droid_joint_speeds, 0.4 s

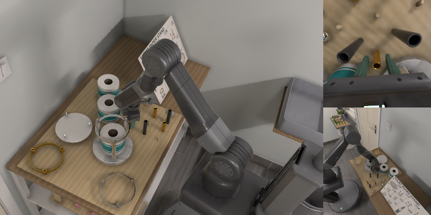R joints 4 60 87 0 33 -56, 561 -96 798, 1 0 -100, -79 62 0, 41. Torso joints 515. Base. Camera 39 702 2066, 27 -58 -76, -83 -54 11

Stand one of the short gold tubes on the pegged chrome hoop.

[0.00, 0.00, 0.00, 0.00, 0.01, 0.00, 0.96, 0.000, 0.000, 0.000, 0.000]
